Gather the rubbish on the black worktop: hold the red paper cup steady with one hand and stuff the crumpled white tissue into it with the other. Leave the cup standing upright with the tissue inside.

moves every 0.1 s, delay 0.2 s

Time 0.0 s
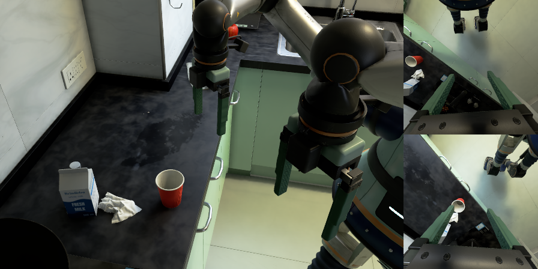C539 R506626414500600500556500417080e539575476 L537601331500600500556500417080e602555306

hold
R500502500 L500502500
R500507500e500507500 L500507500e500507500
R500515500e500515500 L500515500e500516500
R500522500e500521500 L500521500e500521500
R500525500e499523501 L500525500e500522498
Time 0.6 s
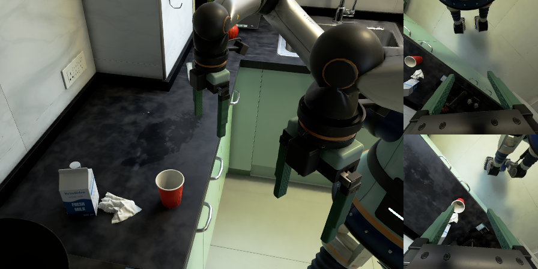C539 R506631414501600500556500417080e539578476 L537606331500600500556500417080e602558306

R500525500e499523501 L500525500e500522498
R500522500e500521500 L500522500e500521500
R500521500e500521500 L500521500e500521500
R500520500e500521500 L500521500e500521500
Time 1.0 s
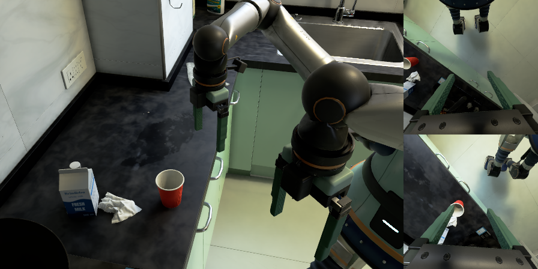C539 R506641414501600500556500417080e539588476 L537616331500600500556500417080e602567305

R500519500e500520500 L500520500e500520500
R500520500e500520500 L500520500e500520500
R500519500e500519500 L500518500e500519501
R500519500e500519500 L500519500e500520501
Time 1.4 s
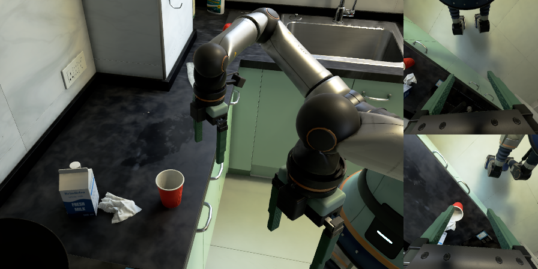C539 R506649414500600500556500417080e539597476 L537624331500600500556500417080e602576305

R500518500e501519500 L500518500e500520501
R500514500e501517499 L500514500e500519502
Re501509499 L500506500e500511502
R500501500
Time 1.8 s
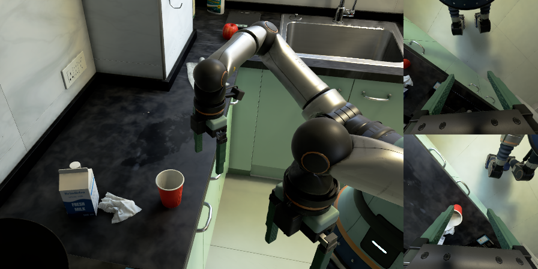C539 R506657414501600500556500417080e539605476 L537632331500600500556500417080e602585306

hold
hold
hold
R492502499500503501500 L494503507503493503500
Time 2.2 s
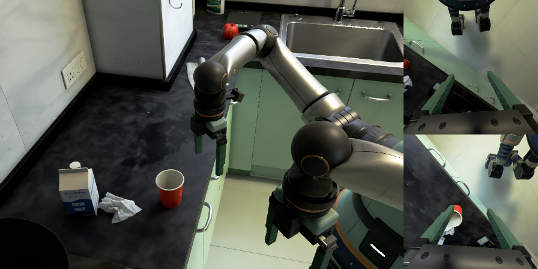C539 R506657414500600500556500417080e539606476 L537632331500600500556500417080e602586306

R482504498500507503500 L487506515507485505500
R468507497501513505500 L480509524512477507500
R455509496501519507500 L475510530516471509500
R447510495500522509500 L472510533519469508500e500501498
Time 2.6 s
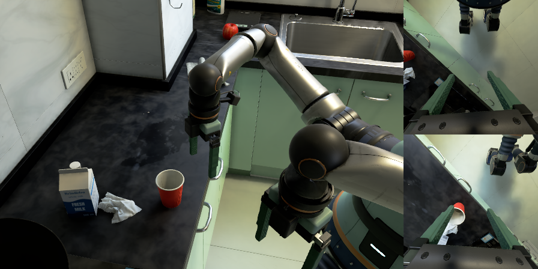C539 R498658413497600501547502412080e538604473 L531634338492599509571512431080e601586306

R445511494499523510500 L472510533521469507500e500500499
R442512494498524510500 L471510535523468506500
R443511494498523510500 L471509534524469504500
R446510494497521511500 L472509533526471502500
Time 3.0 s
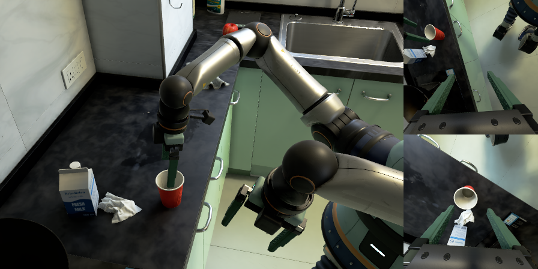C539 R474663410485599503514506401080e531599461 L519639352472591529591535478080e600587305

R450509495497520510500 L472509534528472500500
R462506496497515508500 L472509534529474499500
R475504497498510506500 L471509534530475498500
R488501499 L473508532530478496500
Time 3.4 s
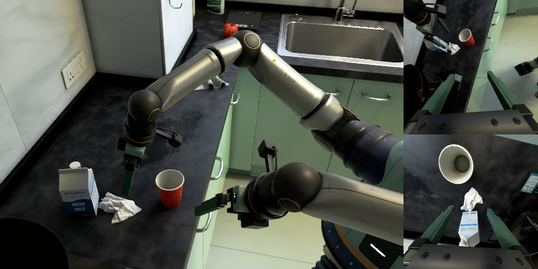C539 R453668407473596506483501401080e524599449 L505643368453573550588531537080e596591305

L474508531531480495500
L478506525526484496500
L485504518519489497500
R500500500 L492501509511494499500
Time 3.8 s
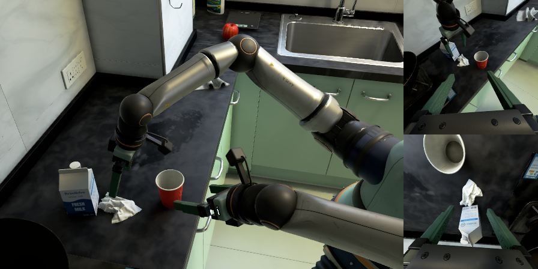C539 R451668407471596506481501402080e524600447 L494646380442553561574504567080e589599307

L498501503
hold
hold
R499508502499502500500
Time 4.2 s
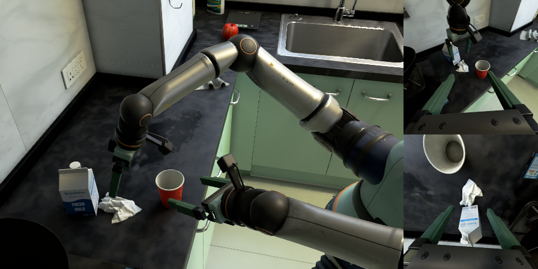C539 R451668407471596506481500402080e524600447 L493646382440550563572500569080e588601307

R497517504499504500500
R494528506500505500500
R492536507500505500500
R491538506
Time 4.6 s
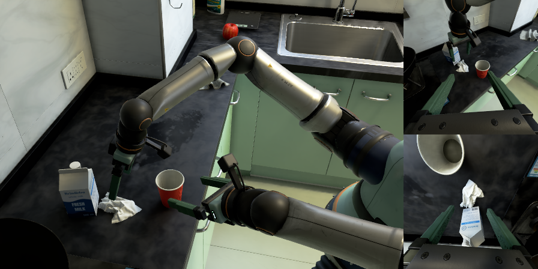C539 R449677409472596507475500403080e522602447 L493646381440550563572500569080e588601306

R490536505500501500500
R491529503
R494522502
R496515501
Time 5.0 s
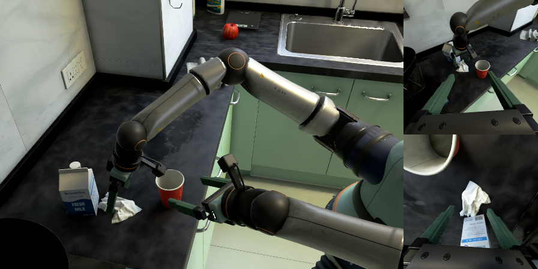C539 R445690410472596507474500404080e518609444 L493646381440550562572500569080e588601307

R496512501
R498507500
hold
R500502500500500500460
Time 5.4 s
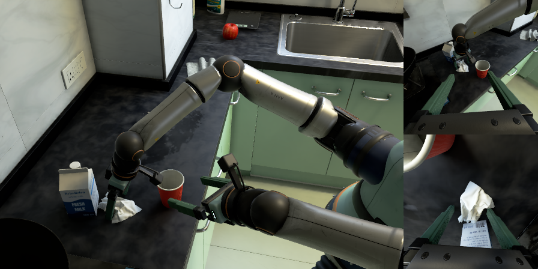C539 R444695411472596507474500404080e516611443 L493646381440550563572500569080e588601307

R499502500500500500460
R499502500500500500460
R500502500500500500460
R500502500500500500460
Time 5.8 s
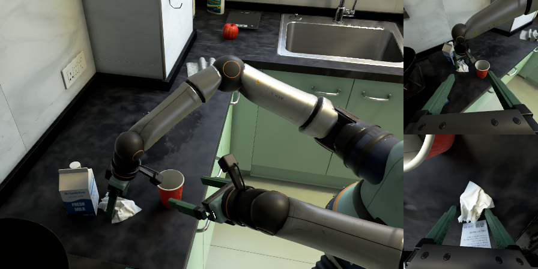C539 R444695411472596508474500404061e516611443 L493646381440550563572500569080e588601307

R500502501500500500460
R500502501500500500490
R500502501500500500490
R500502501500500500490
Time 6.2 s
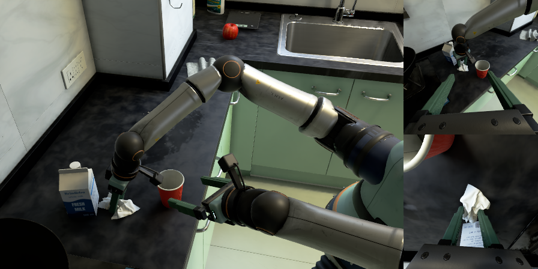C539 R444695411472596507474500404030e516611443 L493646381440550563572500569080e588601307

R500502501500500500490
R499502500500500500490
R499502499500500500490
R499502500500500500490
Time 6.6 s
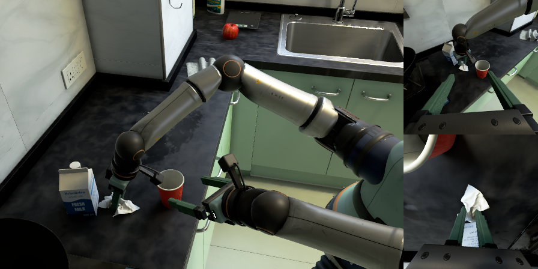C539 R444695411472596508474500404021e516611443 L493646381440550563572500569080e588601307

R500502500500500500494
R500502500500500500494
R500502500500500500495
hold
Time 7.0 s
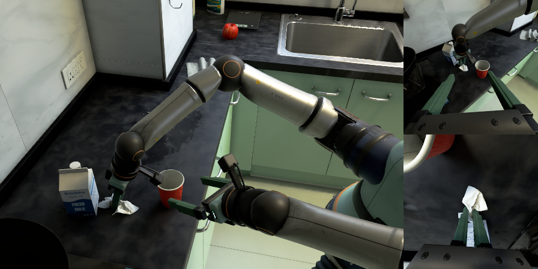C539 R444695411472596508474500404003e516611443 L493646381440550563572500569080e588601307

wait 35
R502493500
R505483499
R511468496
R517458493499502499500
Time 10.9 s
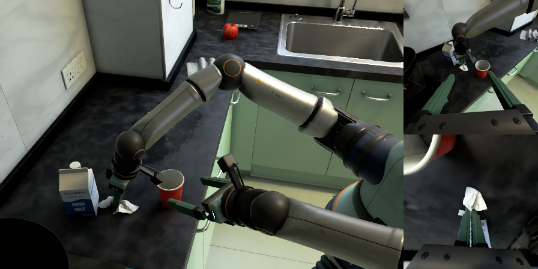C539 R446690410472596508474500404003e517609444 L493647382440550563572500569080e588601307

R525459489495506495500
R532467486491512490500
R536475484488517485500
R539477482487521482500
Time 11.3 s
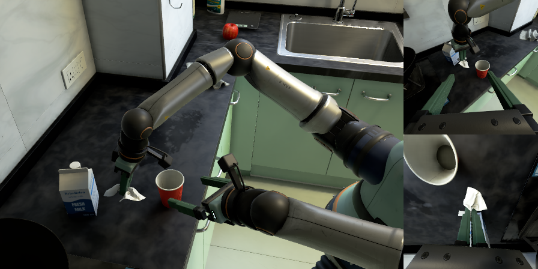C539 R458674406482598502462495408003e523601448 L493646382440550563572500569080e588601306

R541479481488522480500
R539482482490521480500
R531485485492517483500
R521489489495512488500
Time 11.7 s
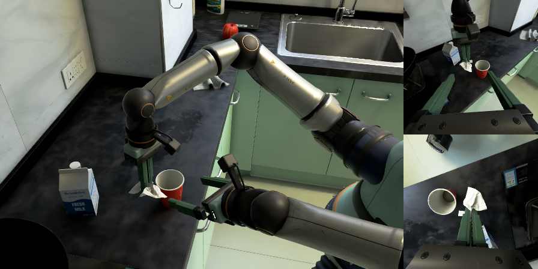C539 R473666399506599489436495423003e525599450 L493646381440550563572500569080e588601306

R511494494497506493500
hold
hold
hold
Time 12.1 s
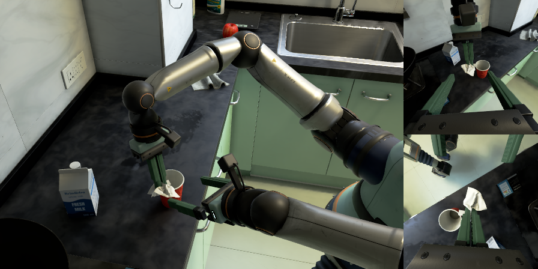C539 R479663396516597483428500431003e525599451 L493646381440550563572500569080e588601306

hold
L495505504500500500473
L489510509
L482516515
L478519519
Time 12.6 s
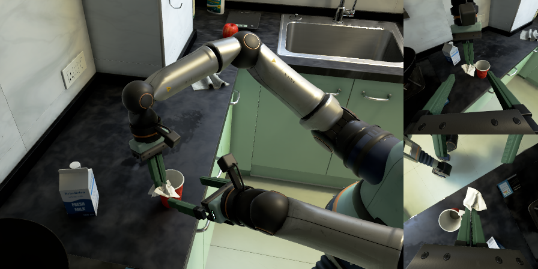C539 R479663396516597483428500431003e525599451 L492648383440550563572500569069e586603309

L480519518500500499500
L484515514
L488511511
L491508509
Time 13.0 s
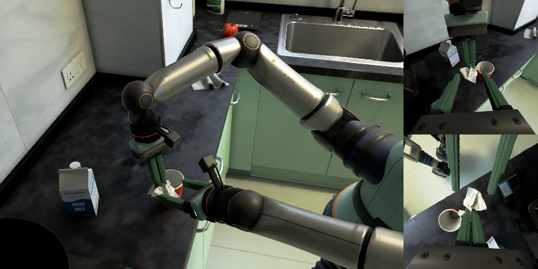C539 R479663396516597483428500431003e525599451 L483655390441550563572499569053e579613318

L495505505
hold
hold
L500499499500500500460
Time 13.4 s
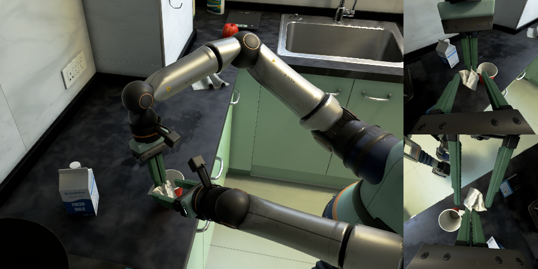C539 R479663396516597483428500431003e525599451 L480658393441550563572499569053e577616321

L500499499500500500460
L500500500500500500460
L500500500500500500460
L500500500500500500490
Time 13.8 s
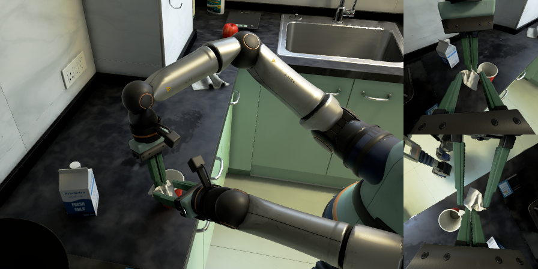C539 R479663396516597483428500431003e525599451 L480658393441550563572500569030e577616321

L500500500500500500490
L500500500500500500490
L500500500500500500477
hold
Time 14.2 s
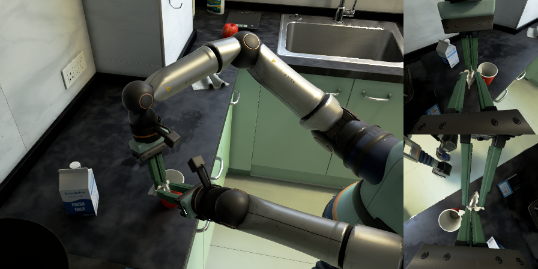C539 R479663396516597483428500431003e525599451 L480658393441550563572500569013e577616321

hold
hold
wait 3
R500500500500500500520
hold
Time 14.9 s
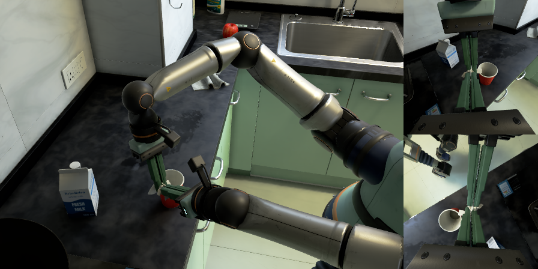C539 R479663396516597483428500431003e525599451 L480658393441550563572500569002e577616321

hold
hold
hold
hold
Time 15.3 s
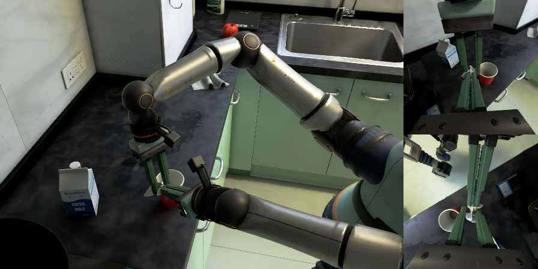C539 R479663396516597483428500431023e525599451 L480658393441550563572500569002e577616321

R499496502500500500540
R496489505500500500540
R494481511500501500540 L503499499499499499500e502492502
R492477519499501500540 L509498496497499495500e507482504
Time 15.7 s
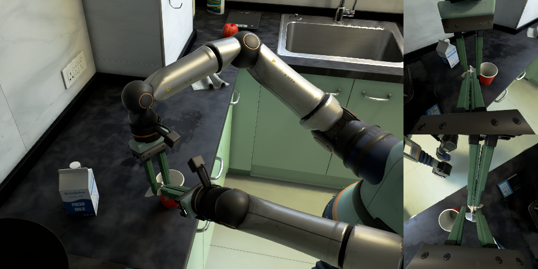C539 R478661397516597483428500431033e525599451 L480658393441550563572500569002e577616321

R495485531493507499538 L520496493495498490500e512471504
R501501542482517498500 L533493488492496484500e518462503
R506512540478520498500 L535492486490495483500e518465503
R506513528482516497500e518548551 L528494489491496486500e514476504
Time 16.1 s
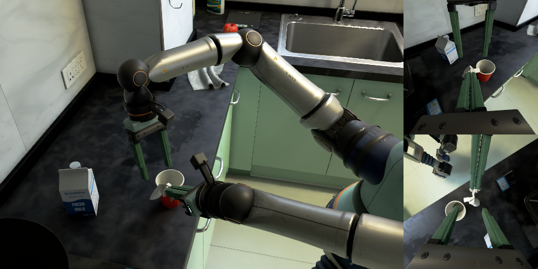C539 R476654408515595474422495438065e530604464 L486657390445559558570495571002e582604322

R505510520486511496500e513546534 L521496490494497489500e510484504
R504510520487510496500 L519496492495497490500e509487504
R505509520488510496500 L520495493494497490500e508489503
R505510518487510495500e502582506 L521494492494496490500e507490502
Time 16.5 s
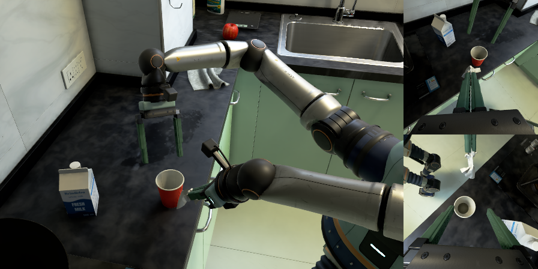C539 R478659421509582444409485462080e537625482 L499654385456577546563490577002e587595324

R504511518487509494500e501576495 L520495491494496491500e508490502
R505512522486510493500e506560493 L521495490493496491500
R505511524486510494500 L522494491493496490500
R505514524485510493500 L527493490492495488500
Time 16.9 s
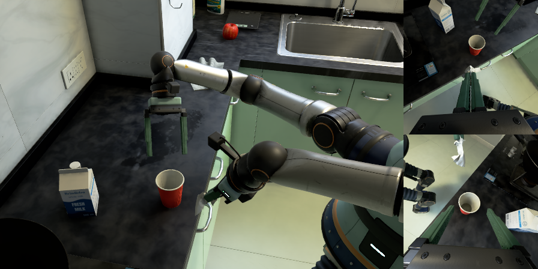C539 R479663430505568427403486480080e538657482 L508651381465586536557489581002e591591325

R505520522482511491500e521531500 L537491485488493484500e509489507
R505523516482510491500e524523504 L544488482485491482500e509491506
R502521505485508492500e520516504 L544486480484490482500e508492507
R500515498490505495500e513509502 L539488482486492484500e507494510
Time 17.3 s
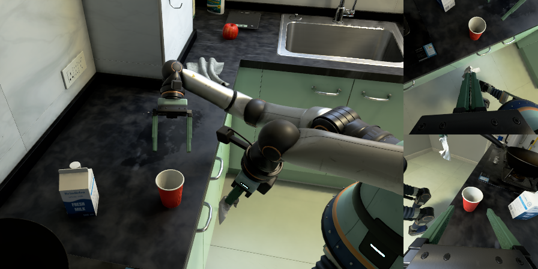C539 R481670438501550413400494496080e547671482 L521648377479595522548490587002e596586328

R499507498 L527492487490494489500e504496508
L516496493494496494500e501499503
L507498497497499497500
hold
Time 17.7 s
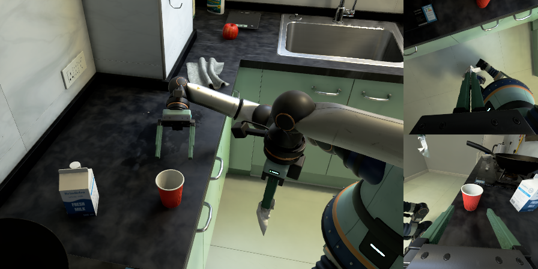C539 R481675438498539408400500502080e550673483 L535643370497600503536498593002e598584331

hold
hold
hold
R500501493
R500502486
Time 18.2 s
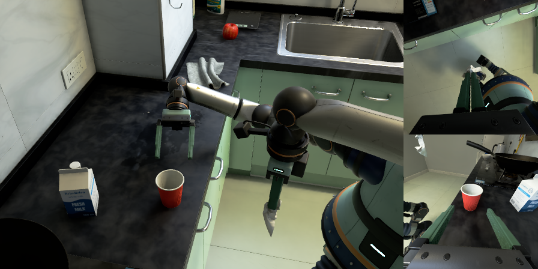C539 R481675438498539408400500502080e550673483 L536643370498600502536499593002e598584331

R499503481500501499500
R498505477
R498509473
R499512469
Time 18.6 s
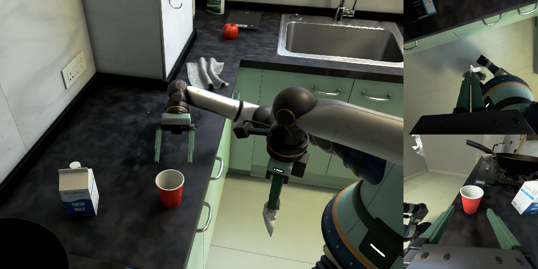C539 R481676431498539408400500503080e550675481 L536643370498600502536499593002e598584331

R499513468
R499512470
R499510476
R499508483
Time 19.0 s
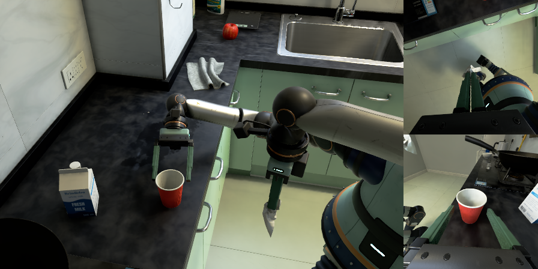C539 R480682416498539408400501503080e550679479 L536643370498600502536499593002e598584331

R499506487
R500505489
R500503493
hold
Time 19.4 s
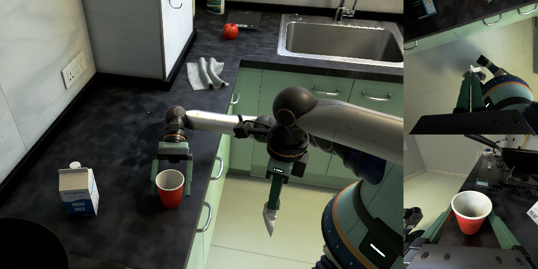C539 R480684411498539408400501503080e549681477 L536643370498600502536499593002e598584331

hold
R500500500500500500497
hold
R500500500500500500497
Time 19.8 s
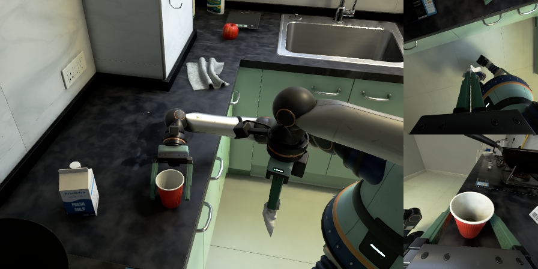C539 R480685409498539408400501503077e549681477 L536643370498600502536499593002e598584331

hold
R500500501500500500497
hold
R500500500500500500497
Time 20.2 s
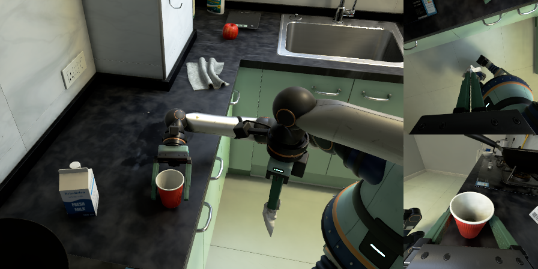C539 R480685409498539408400501503071e549681477 L536643370498600502536499593002e598584331

hold
R500500500500500500497
hold
R500500500500500500497
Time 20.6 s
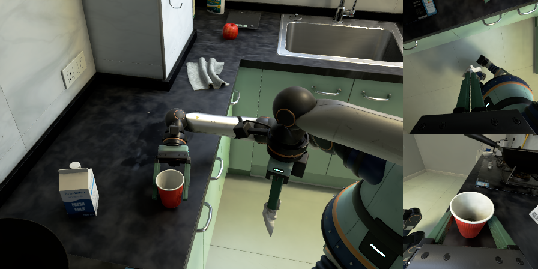C539 R480685410498539408400501503065e549681477 L536643370498600502536499593002e598584331

hold
hold
R500500500500500500497
hold
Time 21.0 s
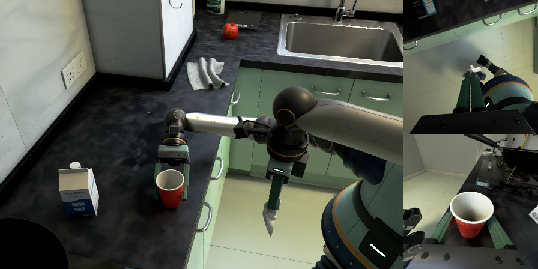C539 R480685410498539408400501503062e549681477 L536643370498600502536499593002e598584331

hold
R500495500
R500488500500500500497
R500479500500500501496
R500474500500500500508
R500477500
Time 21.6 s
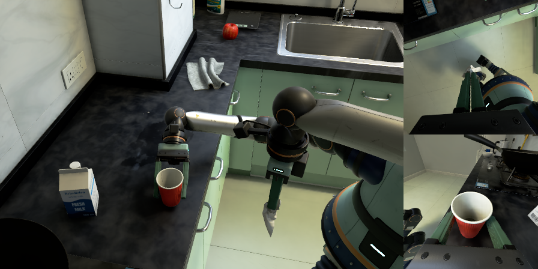C539 R480681410498539408400500503060e548679478 L536643370498600502536499593002e598584331

R500485500500500500508
R499492500
hold
R500500500
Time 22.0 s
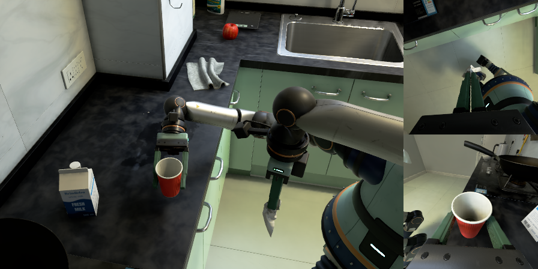C539 R480673410497540408400500503059e547676479 L536643370498600502536499593002e598584331

hold
hold
hold
R507501495500498500500
R516502487500496500500
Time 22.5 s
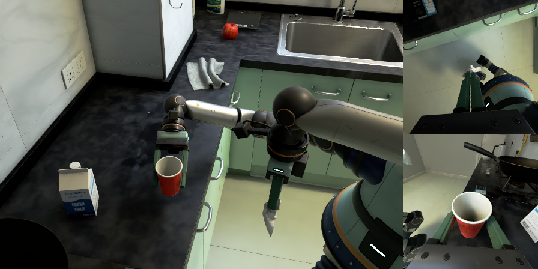C539 R480673410497539408400500503058e547676479 L536643370498600502536499593002e598584331

R529502477500493500500
R540503469500490500500
R547504465500488500500
R551505462499487500500
